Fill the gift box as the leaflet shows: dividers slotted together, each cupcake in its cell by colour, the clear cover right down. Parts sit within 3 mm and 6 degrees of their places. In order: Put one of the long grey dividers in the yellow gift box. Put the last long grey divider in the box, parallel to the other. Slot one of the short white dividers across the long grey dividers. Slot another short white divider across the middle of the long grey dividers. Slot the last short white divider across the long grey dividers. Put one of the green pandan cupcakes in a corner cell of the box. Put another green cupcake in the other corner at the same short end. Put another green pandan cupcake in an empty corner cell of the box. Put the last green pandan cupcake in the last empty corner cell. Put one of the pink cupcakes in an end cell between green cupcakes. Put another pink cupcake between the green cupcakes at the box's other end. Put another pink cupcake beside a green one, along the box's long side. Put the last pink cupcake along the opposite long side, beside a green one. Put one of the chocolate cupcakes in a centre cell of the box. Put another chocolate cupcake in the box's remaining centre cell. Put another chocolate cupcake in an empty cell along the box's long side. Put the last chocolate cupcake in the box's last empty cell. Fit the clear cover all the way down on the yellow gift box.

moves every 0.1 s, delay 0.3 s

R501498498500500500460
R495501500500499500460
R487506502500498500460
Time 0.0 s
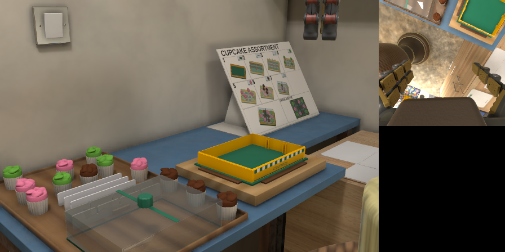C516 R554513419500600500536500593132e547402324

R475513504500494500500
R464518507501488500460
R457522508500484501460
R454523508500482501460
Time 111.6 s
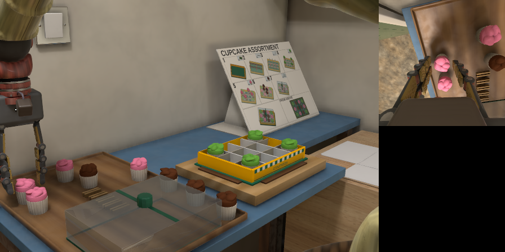C516 R415585445499600500581501559051e478467374

hold
hold
hold
hold
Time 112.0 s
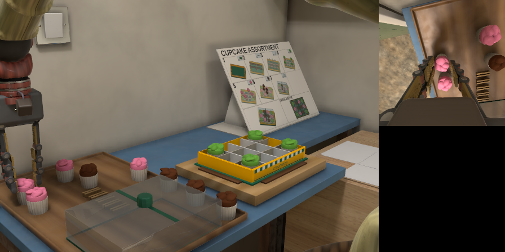C516 R415585445499600500581501559037e478467374

R501490499500500500497
R502479499
R504465500
R510458500
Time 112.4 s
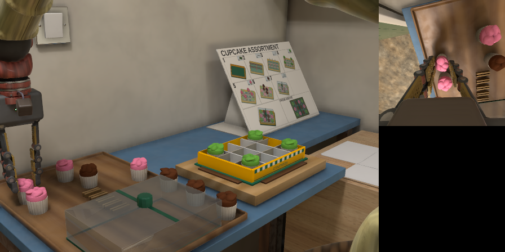C516 R415584445499600500581501559033e478467374

R522460504
R536470507
R545484510
R550494512
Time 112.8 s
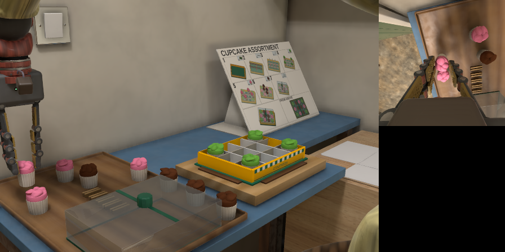C516 R417572446499600500581501559033e480459372

R551499511
R550497511
R551497511
R551498511
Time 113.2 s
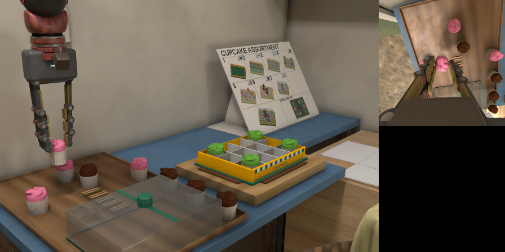C516 R435565450499600500581501559033e491450372

R551498511
R551498511
R551497511
R551498511
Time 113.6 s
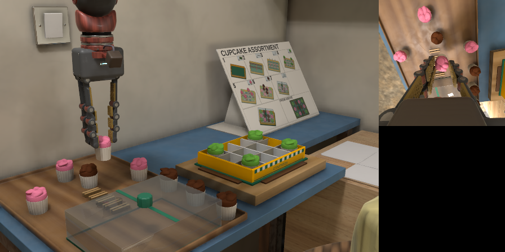C516 R457565456499600500581501559033e502444374

R551498511
R551498511
R551498511
R551498511
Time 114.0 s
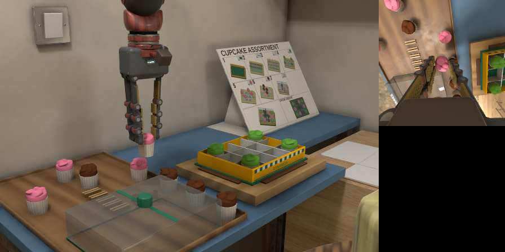C516 R479565461499600500581501559033e513442377

R550498511
R548498510
R542498509
R535498507
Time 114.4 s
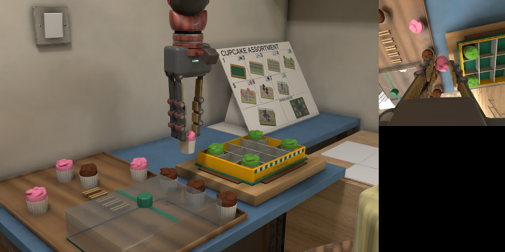C516 R502565467499600500581501559033e524441379

R525498505
R517498503
R508498501
hold
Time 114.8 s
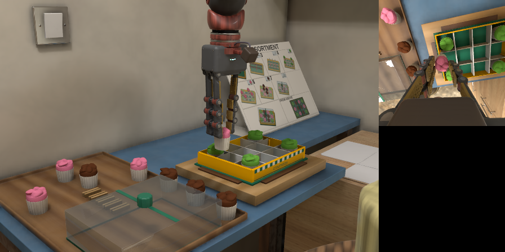C516 R520565471499600500581501559033e533442382

hold
hold
hold
R501505497
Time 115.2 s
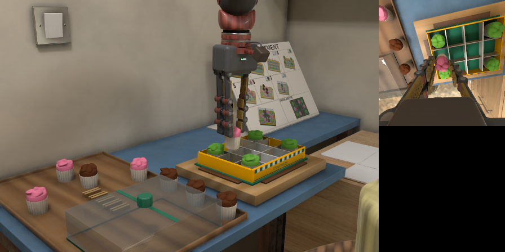C516 R525565473499600500581501559033e535442382

R501513497
R501520497
R501521499
R501518499
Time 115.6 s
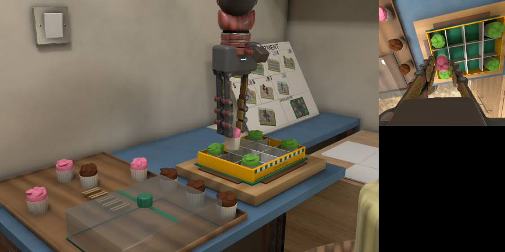C516 R525566472499600500581500559033e535442382

R500512499
R500507498
R501505498
R501503498
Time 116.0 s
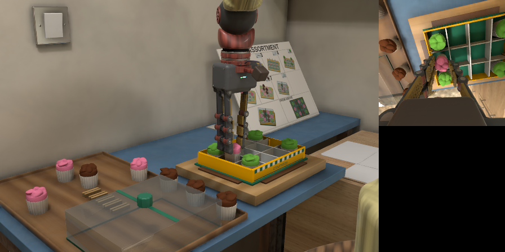C516 R525575472499600500581501559033e534447385

hold
hold
R500500498500500500511
hold
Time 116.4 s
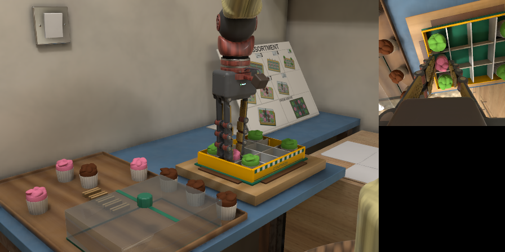C516 R525578472499600500581500559033e534449386

hold
hold
R501498499
hold
hold
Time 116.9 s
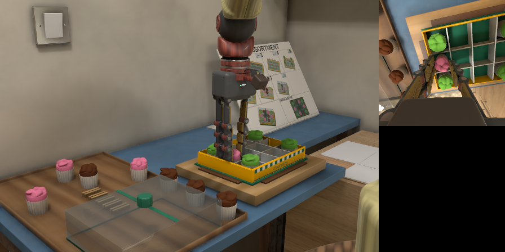C516 R525579472499600500581500559039e534449386

hold
hold
R500492498
R499486498
R495482499
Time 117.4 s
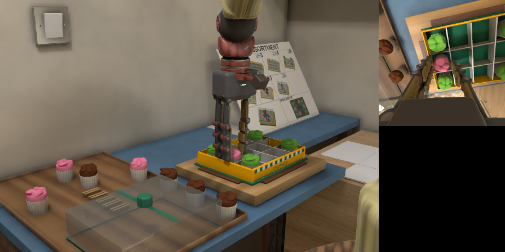C516 R525578472499600500581500559044e534449386

R487482500500500500508
R473485500
R460489500
R453493500
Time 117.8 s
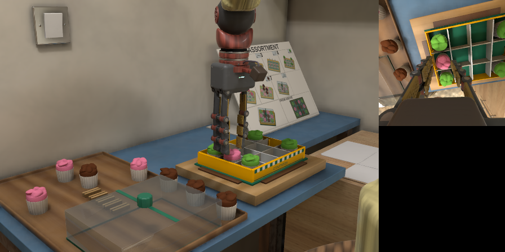C516 R523573472499600500581500559044e534446385

R451495501
R451497501
R452498500
R452499500
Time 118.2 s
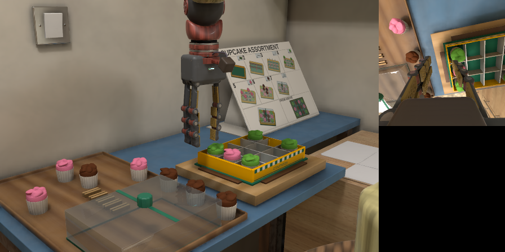C516 R505570473500600500581500559052e526446384

R454501500
R461502500
R469503500501500500500
R479504499
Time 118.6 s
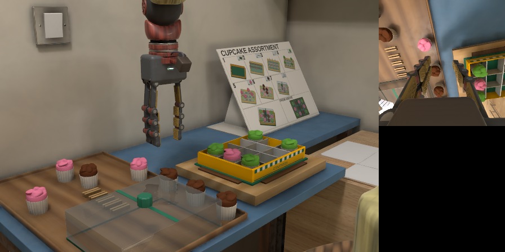C516 R484570473500600500581500559052e515451385

R488504499
R496502498
hold
hold
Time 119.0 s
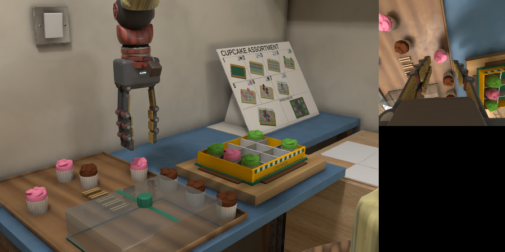C516 R471572474501600500581499559052e507456386

R501505499
R500513500
R500519499
R501520499
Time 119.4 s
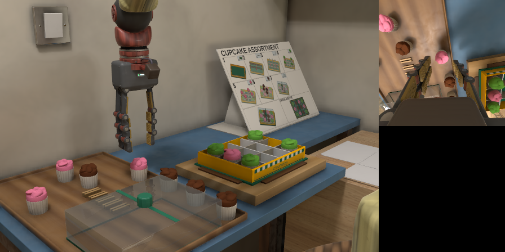C516 R471573474500600501581500559052e507457386

R501516499
R501511498
R501505498
hold
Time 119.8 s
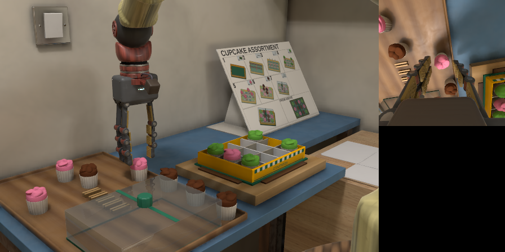C516 R470582474500600500581500559052e506461388

hold
R501497499500500501478
hold
R501498498500500500500
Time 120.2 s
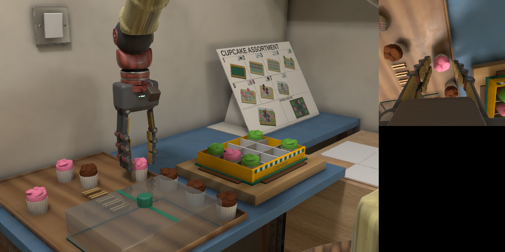C516 R471585474500600500581500559052e506463389

R500498498
hold
hold
hold
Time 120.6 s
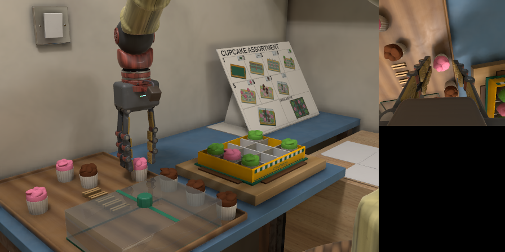C516 R471585474500600500581500559051e506463389

hold
hold
hold
hold
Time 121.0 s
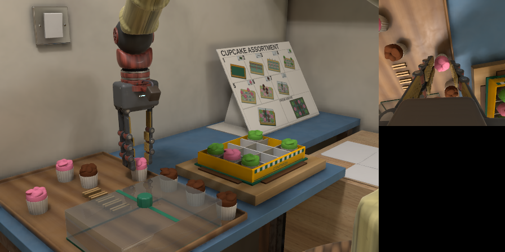C516 R470584474500600500581500559037e506463389

hold
R501489499
R503478499
R510465502
R519459504
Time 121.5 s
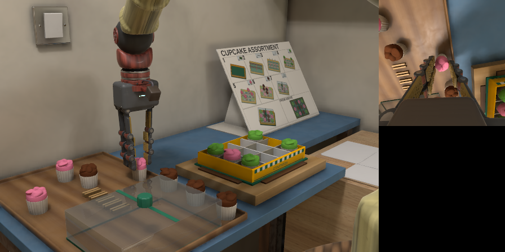C516 R471584474500600500581500559033e506463389

R531461509
R542470511
R549480514
R551486515
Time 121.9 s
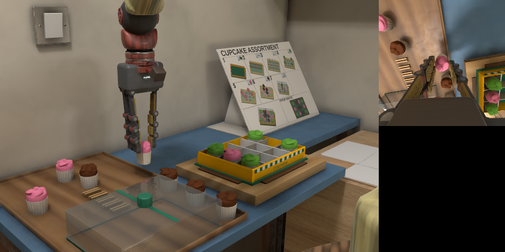C516 R475572475499600501581500559033e509456387

R551492514
R552495514
R553497514
R553497515
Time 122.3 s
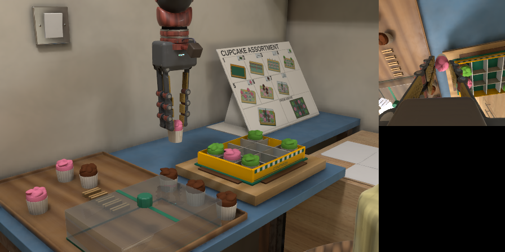C516 R495563482499600500581501559033e520452388

R552498515
R552499514
R552499514
R551499514
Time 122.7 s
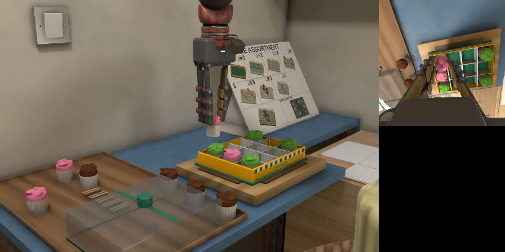C516 R517562489499600500581501559033e531453392

R545500512
R537502509
R526503506
R516503503
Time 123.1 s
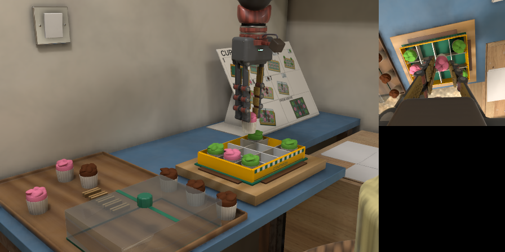C516 R540562496499600500581501559033e542459396

R507502501
hold
hold
hold
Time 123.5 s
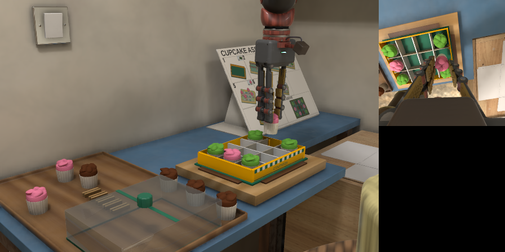C516 R552564499499600500581501559033e548463399

hold
R501505498
R500513497
R500521497
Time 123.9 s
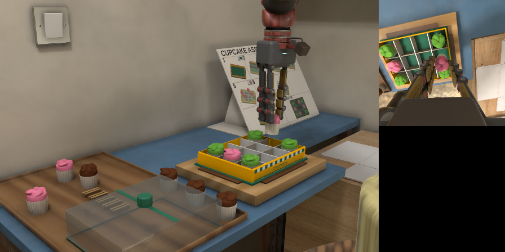C516 R552565500500600500581500559033e548464399

R500522499
R501517499
R501511498
R501506498
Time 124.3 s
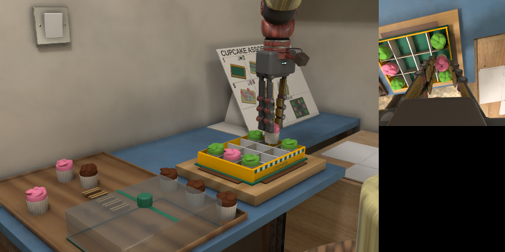C516 R552572499500600500581500559033e548467400

R500505498
R500502498
hold
hold
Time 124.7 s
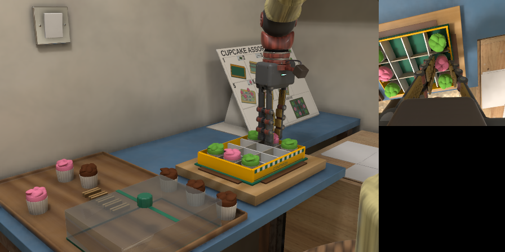C516 R552578500500600500581500559033e548470401

R500500498500500500511
hold
hold
hold
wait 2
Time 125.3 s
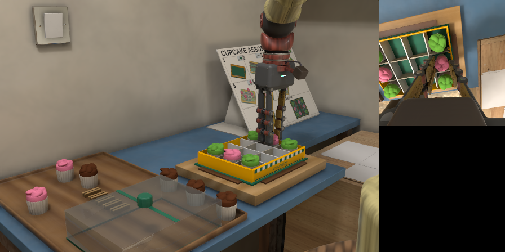C516 R552578500500600500581500559033e548470401

hold
hold
R501491499
R500485498
R493481497
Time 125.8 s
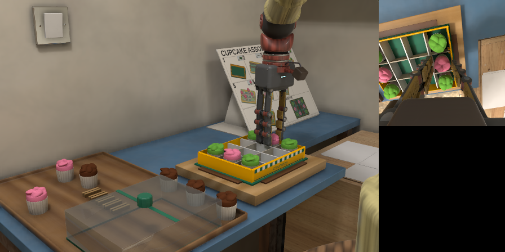C516 R552579499500600500581500559044e548471401

R483482494500500500508
R469486492500503500500
R457489490500505500500
R450494488499506500500
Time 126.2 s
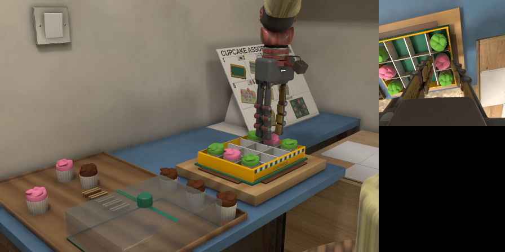C516 R551574499500600501581500559044e547467400

R449495488500507500500
R450497487500507500500
R451496488500506501500
R450498487500506501500
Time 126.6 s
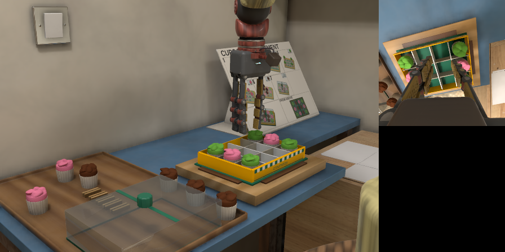C516 R534570496500600500585500553047e539462397

R449498488500507501500
R449497488500506501500
R450498488500506500500
R450498487500507500500
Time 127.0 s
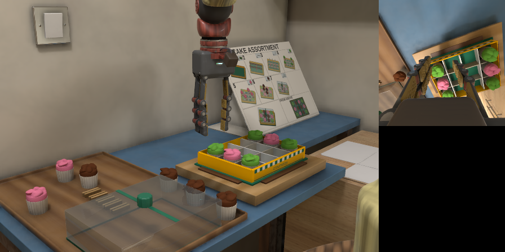C516 R514569491500600500589500546052e528459394

R449498488500507501500
R450498488500506501500
R450498488500506501500
R450498488500506501500
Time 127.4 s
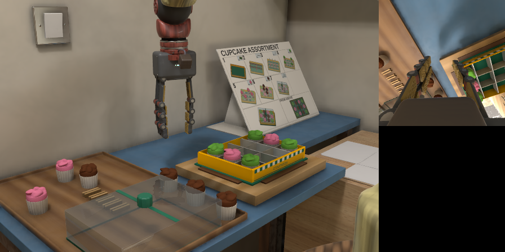C516 R492570487501600500593499537052e516460392

R450497488500507500500
R450499487500507500500
R449498487500506501500
R450499488500506501500
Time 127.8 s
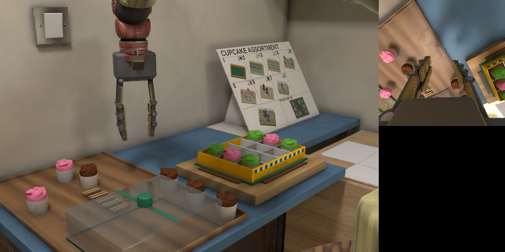C516 R467569481500600500597500526052e505463390

R453501488500506501500
R459502489501505501500
R467503491501504501500
R478504493
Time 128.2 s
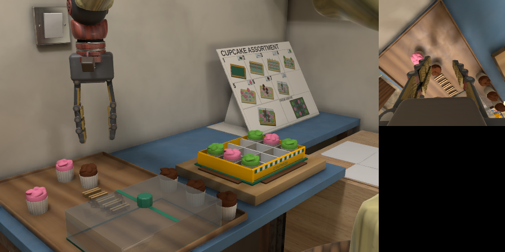C516 R447569477500600500598500517052e493470388

R487506495
hold
R500500498
hold
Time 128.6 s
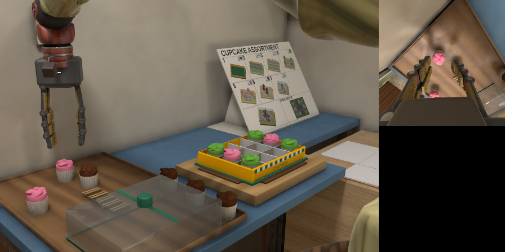C516 R429572473500600500599500510052e485478387

R501498497500500500500
hold
R501498498
R501499498
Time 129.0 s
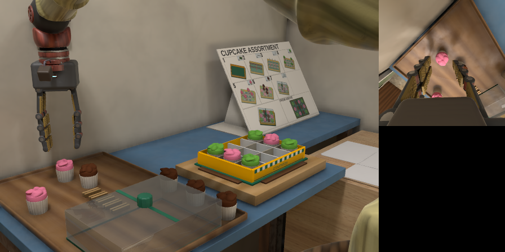C516 R427573473500600500599500510052e484479387

R501504498
R501511498
R502518498
R502521498
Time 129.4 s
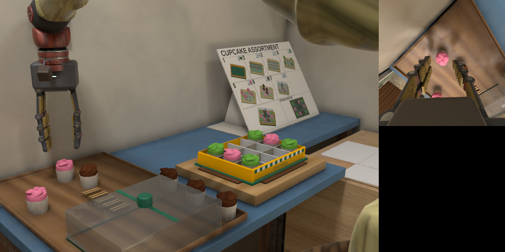C516 R427573473500600500599500510052e484480387

R501517498
R501510498
R501503497
R502500497
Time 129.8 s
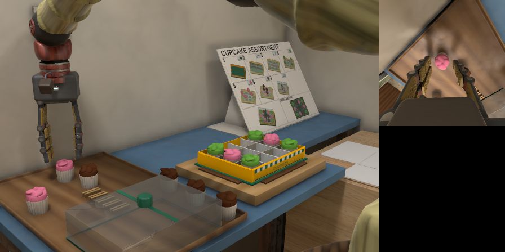C516 R427581473500600500599500510052e484484388

hold
R501498498500500500478
hold
hold
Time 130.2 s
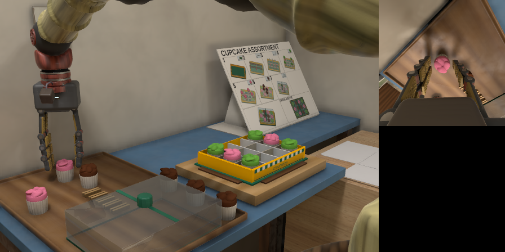C516 R427585473500600500599500510052e484486388

hold
hold
hold
hold
